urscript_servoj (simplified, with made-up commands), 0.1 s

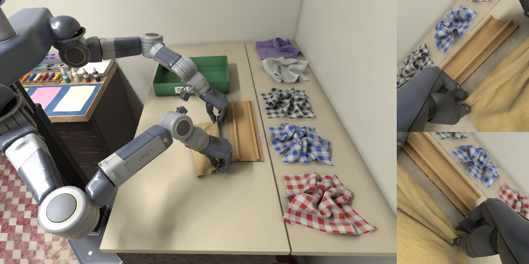R joints 38 78 -83 84 57 -64 34, 605 -139 16, 0 -1 -100, 97 26 -1, 0, tips 15 39 125, 22 53 126, 2 51 126, -12 47 122, -28 49 110. L joints 25 79 -83 81 52 -68 46, 605 63 15, 0 0 -100, -98 21 0, 0, tips 15 -41 125, 22 -52 126, 4 -50 126, -12 -47 122, -27 -48 109. Torso joints 561. Base. Camera 602 -637 641, -8 71 -70, 100 4 -7
right: servoj([0.6572, 1.3582, -1.4475, 1.4631, 1.0019, -1.1192, 0.5848])
right: rq_move(255)
right: set_thumb([0.015, 0.039, 0.125])
right: set_index([0.022, 0.053, 0.126])
right: set_middle([0.002, 0.051, 0.126])
right: set_ring([-0.012, 0.047, 0.122])
right: set_little([-0.028, 0.049, 0.110])
left: servoj([0.4447, 1.3729, -1.4543, 1.4085, 0.9083, -1.1813, 0.7997])
left: rq_move(255)
left: set_thumb([0.015, -0.041, 0.125])
left: set_index([0.022, -0.052, 0.126])
left: set_middle([0.004, -0.050, 0.126])
left: set_ring([-0.012, -0.047, 0.122])
left: set_little([-0.027, -0.048, 0.109])
set_torso([0.561])
set_base([0.000, 0.000, 0.0000])

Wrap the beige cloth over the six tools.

right: servoj([0.6588, 1.3587, -1.4460, 1.4619, 1.0056, -1.1231, 0.5820])
right: set_thumb([0.020, 0.080, 0.102])
right: set_index([0.019, 0.030, 0.115])
right: set_middle([0.005, 0.037, 0.119])
right: set_ring([-0.012, 0.048, 0.122])
left: servoj([0.4473, 1.3753, -1.4515, 1.4096, 0.9137, -1.1882, 0.7956])
left: set_thumb([0.020, -0.079, 0.103])
left: set_index([0.018, -0.026, 0.113])
left: set_middle([0.005, -0.037, 0.119])
set_base([0.000, 0.000, 0.0002])
